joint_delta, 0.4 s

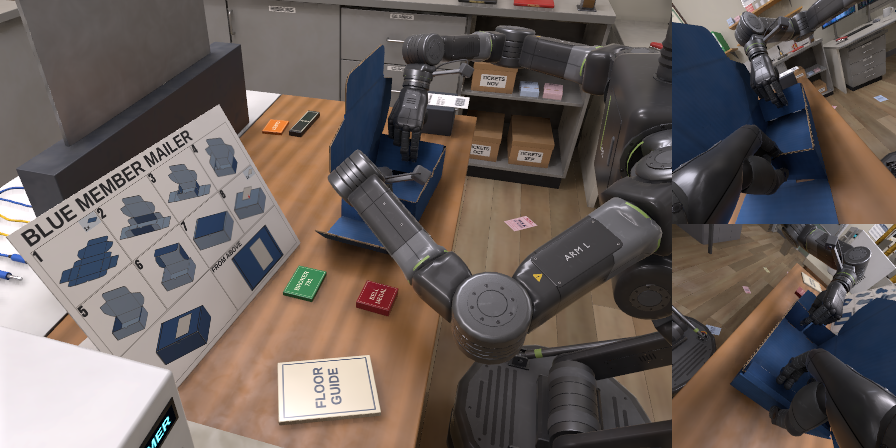R joints 89 44 -77 100 103 -73 -33, 463 -115 63, -1 -10 -99, 5 99 -10, 31, tips 15 23 124, 24 69 126, 7 69 125, -10 40 67, -22 39 59. L joints 68 46 -58 95 110 -68 -36, 466 109 44, -17 -26 -95, -21 95 -22, 0, tips 9 -47 122, 16 -57 126, 7 -45 62, -11 -42 55, -22 -41 51. Torso joints 222. Base. Camera 300 948 637, 25 -77 -59, -95 -31 0

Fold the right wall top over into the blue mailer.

R522549522526545503508498t500502500i500499500m500499500r500500500l500500500 L494495492487501491499500t508488495i503519492m500500500r500499501l501500500 T499 B500500500
